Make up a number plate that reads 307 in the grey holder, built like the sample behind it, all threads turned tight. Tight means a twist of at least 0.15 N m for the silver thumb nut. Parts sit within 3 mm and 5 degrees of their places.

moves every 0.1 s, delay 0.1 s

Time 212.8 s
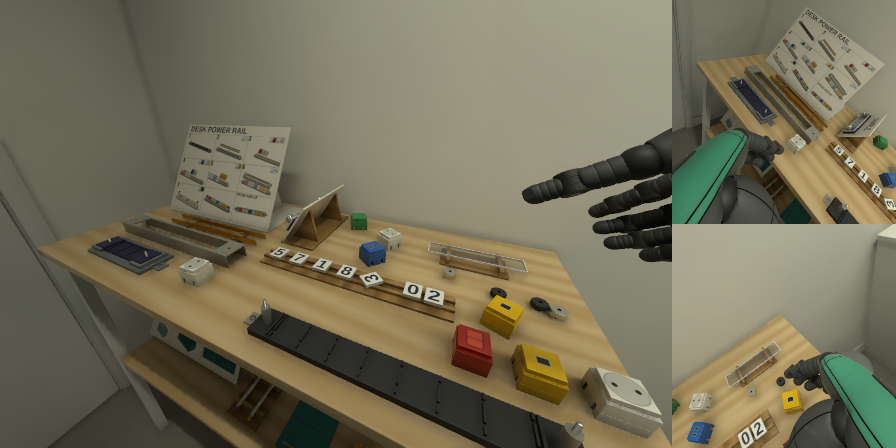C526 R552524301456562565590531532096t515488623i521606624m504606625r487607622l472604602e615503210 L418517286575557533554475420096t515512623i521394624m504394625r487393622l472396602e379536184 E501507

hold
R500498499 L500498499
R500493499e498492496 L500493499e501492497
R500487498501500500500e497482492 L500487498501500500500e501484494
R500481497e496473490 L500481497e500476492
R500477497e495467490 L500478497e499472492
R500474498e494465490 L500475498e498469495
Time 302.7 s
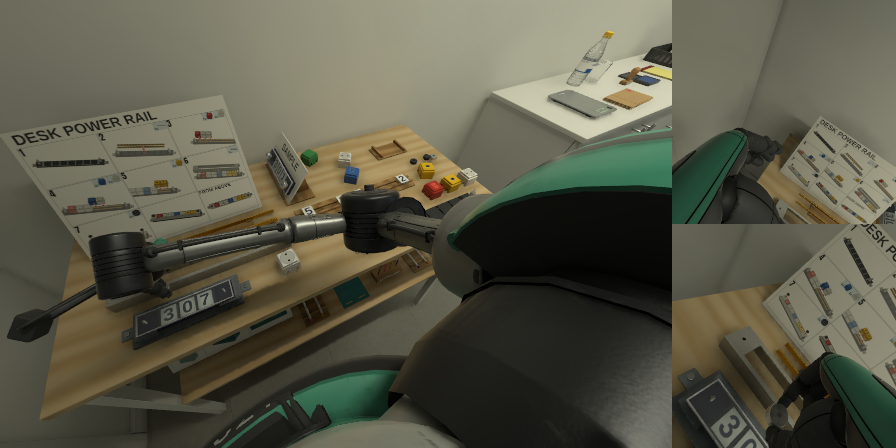C551 R414617296501600500425501566009t515530624i515564625m507545563r490543556l478542551e512579311 L380516258542557571591475466096t515512623i521394624m504394625r487393622l472396602e407523144 E466549

R474522475500494501500
R486521486500496501500
R495514496
R500506499
hold
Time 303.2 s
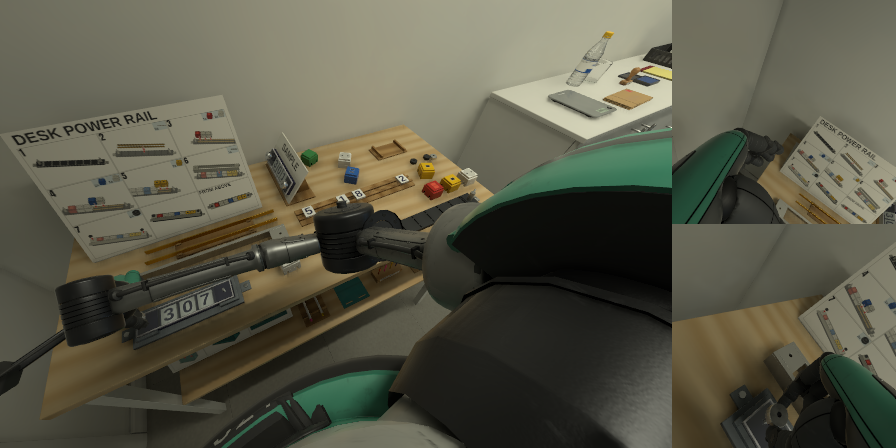C551 R407625289501600500421500562009t515530624i515564625m507545563r490543556l478542551e506580305 L380516258542557571591475466096t515512623i521394624m504394625r487393622l472396602e407523143 E466549

hold
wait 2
R501501501
R502501501
R502502501
R501502500
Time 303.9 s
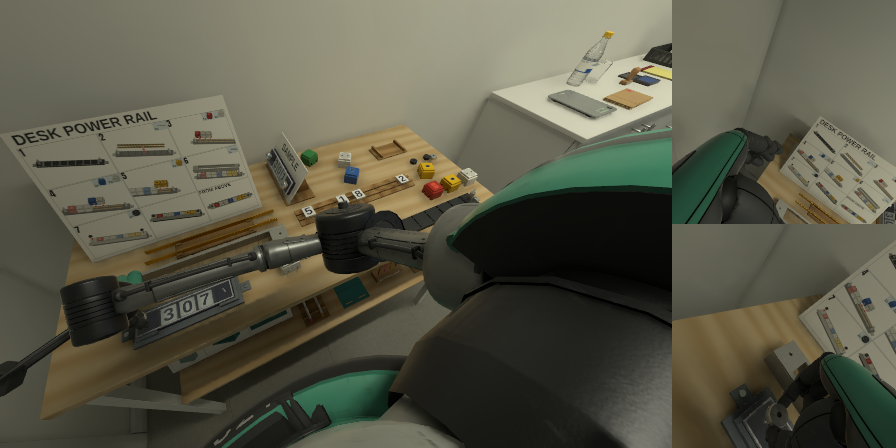C551 R407626289500600500421500562009t515530624i515564625m507545563r490543556l478542551e506581306 L380515258542557571591475466096t515512623i521394624m504394625r487393622l472396602e407523143 E466549

R500502500
hold
R500501500
R500501500
R500502500
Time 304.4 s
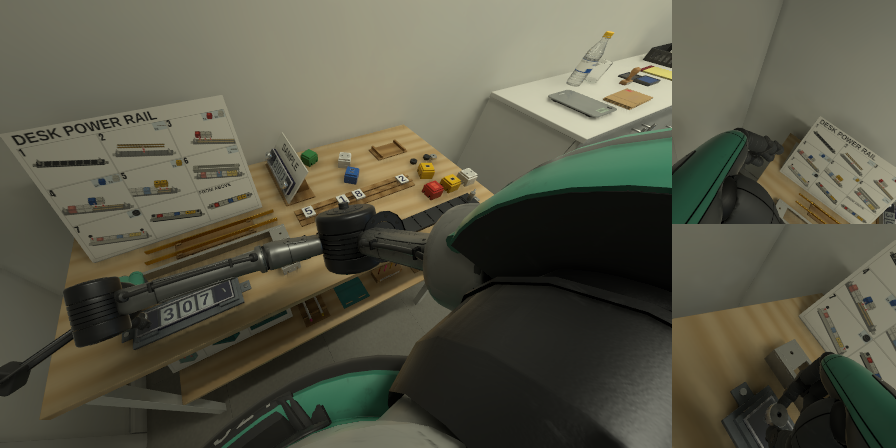C551 R407627289500600500421500562009t515530624i515564625m507545563r490543556l478542551e506581305 L380516258542557571591475466096t515512623i521394624m504394625r487393622l472396602e407523143 E466549

R500502500
R500502500
R500502500
R501503500
R501503500
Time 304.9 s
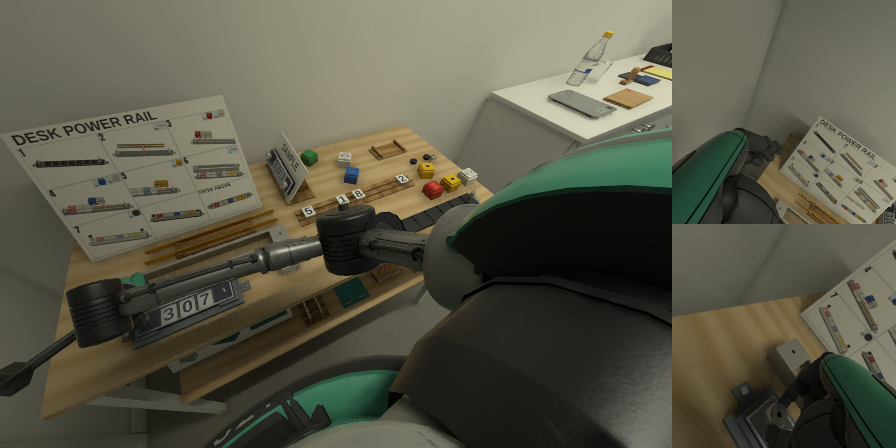C551 R407628289500600500421500562009t515530624i515564625m507545563r490543556l478542551e507581305 L380516258542557571591475466096t515512623i521394624m504394625r487393622l472396602e407523143 E466549

R500499500
R500499500
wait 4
Rt501512497
Rt500501499i500499499m500500502r500500501l500500501
Rt500495500i500505500r500499502l500499502
